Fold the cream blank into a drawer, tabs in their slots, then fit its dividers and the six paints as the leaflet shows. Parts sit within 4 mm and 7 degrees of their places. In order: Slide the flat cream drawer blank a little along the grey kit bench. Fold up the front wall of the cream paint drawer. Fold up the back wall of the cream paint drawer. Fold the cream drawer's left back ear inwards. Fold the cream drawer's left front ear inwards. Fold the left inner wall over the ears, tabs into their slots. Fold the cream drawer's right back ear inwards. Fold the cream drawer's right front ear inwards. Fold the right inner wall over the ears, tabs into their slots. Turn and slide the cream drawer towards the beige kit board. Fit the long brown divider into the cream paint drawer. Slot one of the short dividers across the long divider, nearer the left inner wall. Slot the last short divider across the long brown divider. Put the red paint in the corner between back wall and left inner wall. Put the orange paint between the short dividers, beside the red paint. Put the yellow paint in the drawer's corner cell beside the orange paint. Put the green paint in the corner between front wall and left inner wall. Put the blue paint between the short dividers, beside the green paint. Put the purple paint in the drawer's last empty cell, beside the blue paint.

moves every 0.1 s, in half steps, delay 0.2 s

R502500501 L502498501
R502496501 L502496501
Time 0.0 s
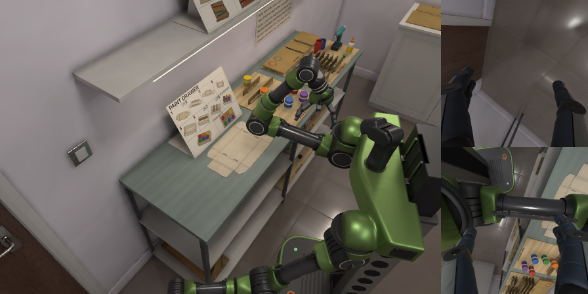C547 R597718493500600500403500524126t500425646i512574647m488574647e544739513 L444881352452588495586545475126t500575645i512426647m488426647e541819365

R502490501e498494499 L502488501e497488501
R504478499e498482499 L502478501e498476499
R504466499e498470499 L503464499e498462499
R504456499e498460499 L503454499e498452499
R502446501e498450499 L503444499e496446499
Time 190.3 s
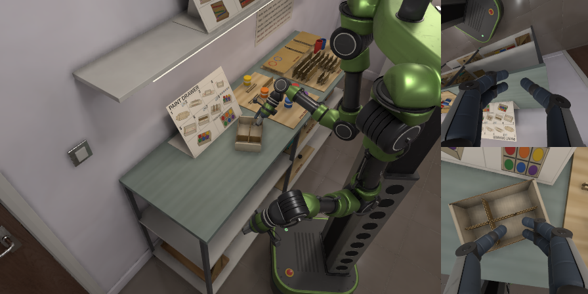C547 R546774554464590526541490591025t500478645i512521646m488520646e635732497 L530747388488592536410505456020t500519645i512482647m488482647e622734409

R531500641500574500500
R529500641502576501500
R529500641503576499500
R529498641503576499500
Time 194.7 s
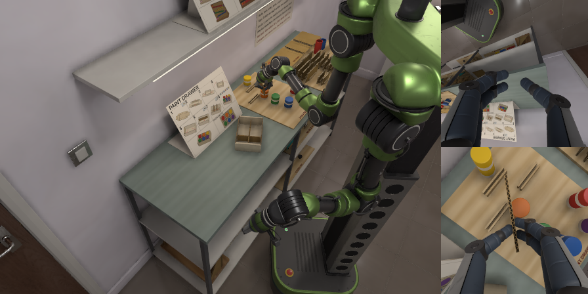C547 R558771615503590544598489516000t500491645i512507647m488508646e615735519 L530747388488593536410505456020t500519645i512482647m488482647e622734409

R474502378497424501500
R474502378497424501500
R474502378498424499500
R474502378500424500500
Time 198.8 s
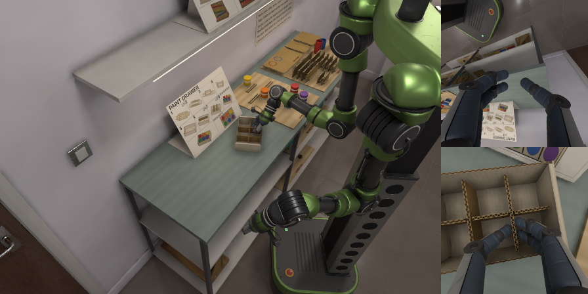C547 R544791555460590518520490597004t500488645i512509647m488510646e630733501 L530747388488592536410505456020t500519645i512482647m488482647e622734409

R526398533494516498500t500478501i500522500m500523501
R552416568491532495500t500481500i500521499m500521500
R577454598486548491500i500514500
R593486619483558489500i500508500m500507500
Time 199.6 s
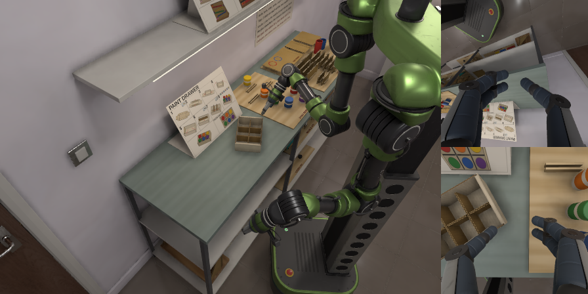C547 R562774578474594520555498583057t500462645i512537647m488537647e622734503 L530747388488592536410505456020t500519645i512482647m488482647e622734409

R600500628481564487500
R600500628481564487500
R599498630483562487500
R599498630483562487500
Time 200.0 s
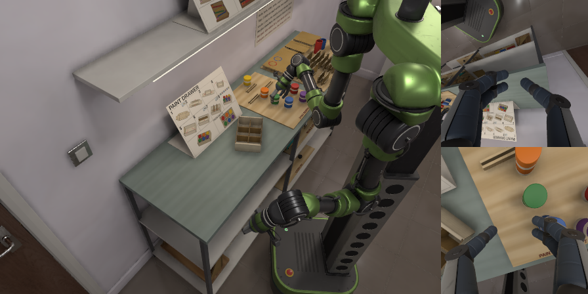C547 R579774600487598516582501557058t500462646i512537647m488537647e617735516 L530747388488592536410505456020t500519645i512482647m488482647e622734409

R599498630483562487500
R600498628483562489500
R596502622484560490500
R576516596488548491500
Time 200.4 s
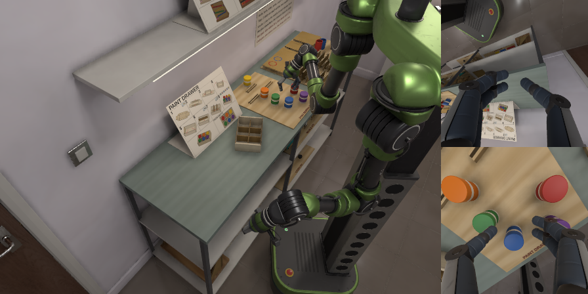C547 R596774622499600508597499524058t500462646i512537647m488537647e617733535 L530747388488592536410505456020t500519645i512482647m488482647e622734409

R551530564492532493500
R526528529498516495500
R511514510
hold
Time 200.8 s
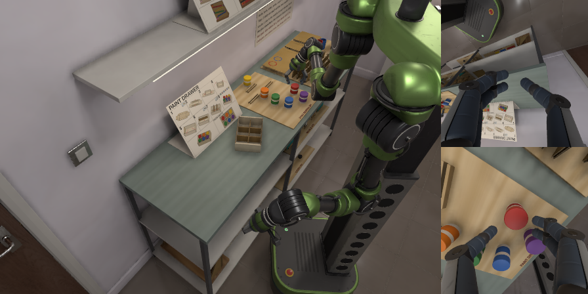C547 R608777638504600499600496497058t500462646i512537647m488537647e619727551 L530747389488593536410505456020t500519645i512482647m488482647e622734409

hold
hold
R499518497t500504500i500496500m500496500
R497532497t500505500i500495500m500495500
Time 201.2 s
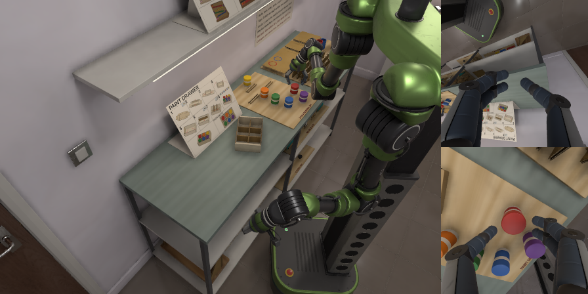C547 R609778639505600500600495496058t500462646i512537647m488537647e620726552 L530747388488592536410505456020t500519645i512482647m488482647e622734409

R498532495t500505500i500495500m500495500
R497516497t500505500i500495500m500495500
Rt500505500i500495500m500495500
Rt500505500i500495500m500495500
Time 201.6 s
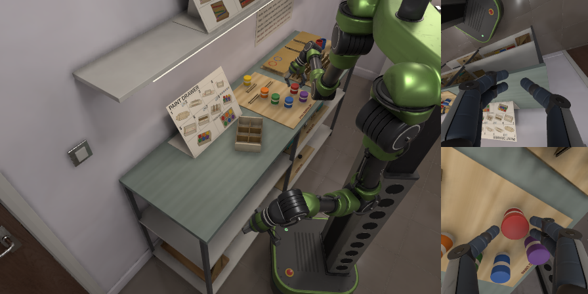C547 R608783639505600500600495496049t500466646i512533647m488533647e619727552 L530747388488593536410505456020t500519645i512482647m488482647e622734409

Rt500505500i500495500m500495500
Rt500501500i500498500m500495500
Rt500509497i500493498m500493498
Rt500519494i500485496m500486496
Rt500527489i500479493m500480493
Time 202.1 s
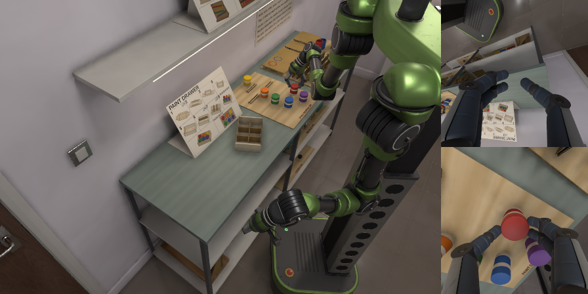C547 R608783639505600500600495496041t500470646i512529647m488528647e619727552 L530747388488593536410505456020t500519645i512482647m488482647e622734409

R503496499t500525491i500480494
R503488497t500525491i500479494m500480494
R503472497
R499432496
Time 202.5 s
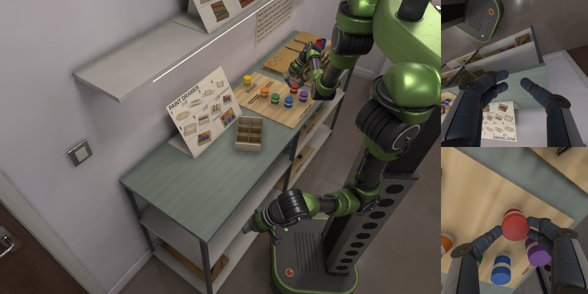C547 R608783639505600500600495496037t500473644i512528646m488527646e619727552 L530747388488593536410505456020t500519645i512482647m488482647e622734409

R493396489
R470394459500494500500
R445420424500486500500
R421460395497480501500
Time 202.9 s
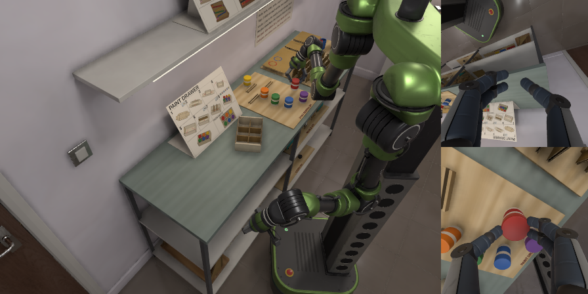C547 R607769637505600501600495497037t500473644i512528647m488527647e619727551 L530747388488593536410505456020t500519645i512482647m488482647e622734409

R410482384498478499500
R408494379498478499500
R408498379500478500500
R409500377499478502500
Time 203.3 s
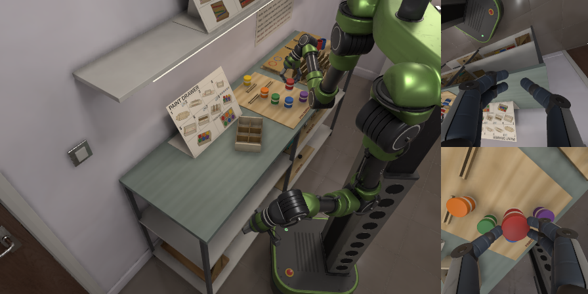C547 R594764621506600501600494507037t500473644i512528647m488527647e616731542 L530747388488593536410505456020t500519645i512482647m488482647e622734409

R408500379499478502500
R408498379497476501500
R410498380497476501500
R410498380499476502500
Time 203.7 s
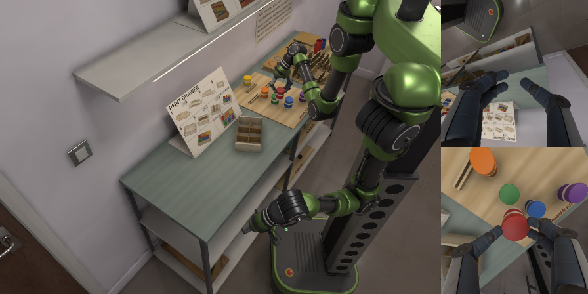C547 R578764601506600502598494520037t500473644i512528647m488527647e614734526 L530747388488593536410505456020t500519645i512482647m488482647e622734409

R408500379499478502500
R408500379499478502500
R408500379499478502500
R410498380499478502500
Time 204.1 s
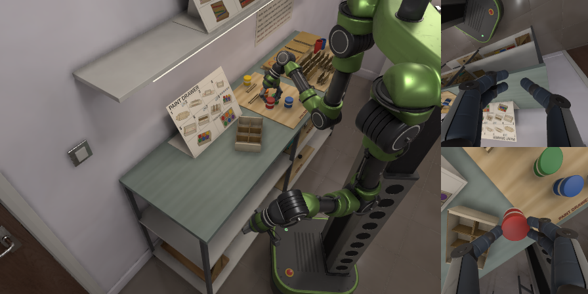C547 R562764580506600502594494534037t500473644i512528647m488527647e617735515 L530747388488593536410505456020t500519645i512482647m488482647e622734409

R407498381499478502500
R407498381497478501500
R405500380497478501500
R405500380497476501500
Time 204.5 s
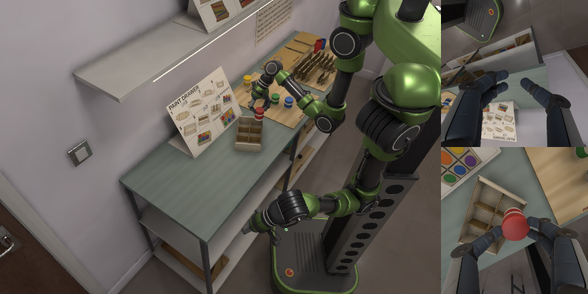C547 R547764559505600503589494546037t500473644i512528647m488527647e620735511 L530747388488593536410505456020t500519645i512482647m488482647e622734409

R410502384499478502500
R426510405499482502500
R448518432499488502500
R471516462
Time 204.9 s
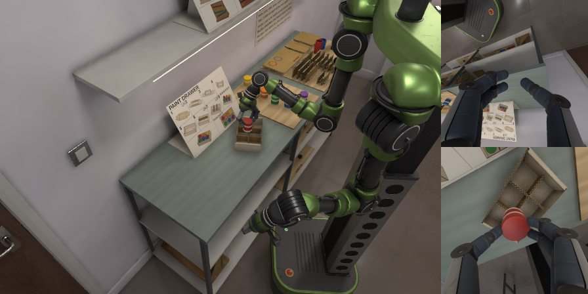C547 R529765537505600504581494558037t500473644i512528647m488527647e616735514 L530747388488593536410505456020t500519645i512482647m488482647e622734409

Rt500524492i500478493m500479493
hold
hold
hold
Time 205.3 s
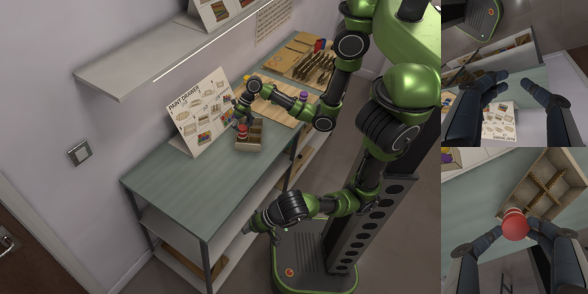C547 R526767532505600504579494561037t500473644i512528646m488527646e615735514 L530747388488592536410505456020t500519645i512482647m488482647e622734409

R501504503
R499514502
R501530503
R502546501
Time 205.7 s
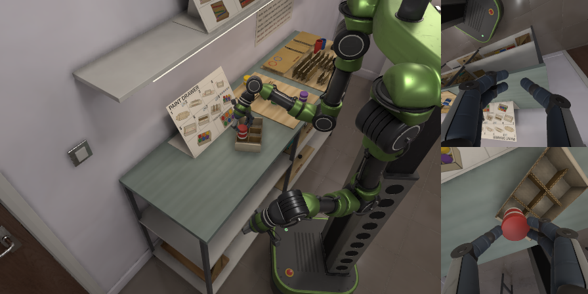C547 R525767532504600504579494561037t500473644i512528646m488527646e615735514 L530747388488592536410505456020t500519645i512482647m488482647e622734409

R502560501
R502564501
R502558501
R503546499
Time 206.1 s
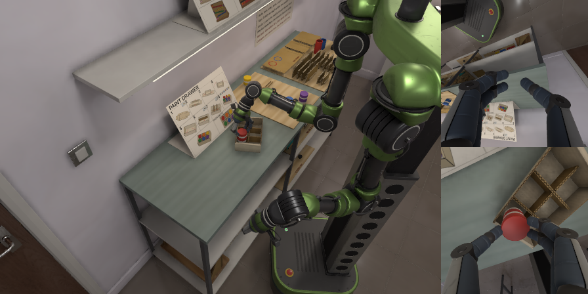C547 R525776533504600504579494561037t500473644i512528646m488527646e617735513 L530747388488592536410505456020t500519645i512482647m488482647e622734409

R503528499
hold
hold
hold
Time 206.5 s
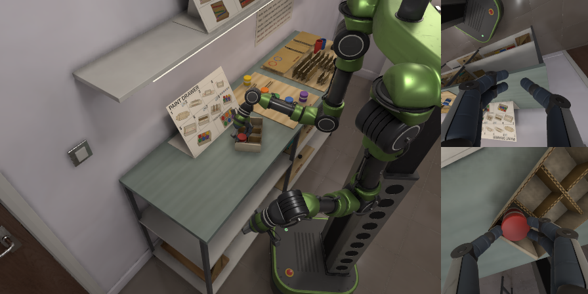C547 R525783533505600504579494561037t500473644i512528646m488527646e618735513 L530747388488592536410505456020t500519645i512482647m488482647e622734409

R502500501t500518494i500484495m500484495
Rt500506499i500494499m500494499
Rt500499500i500501500m500501500
R501492498t500498500i500502500m500502500
R501474498t500497500i500503500m500503500
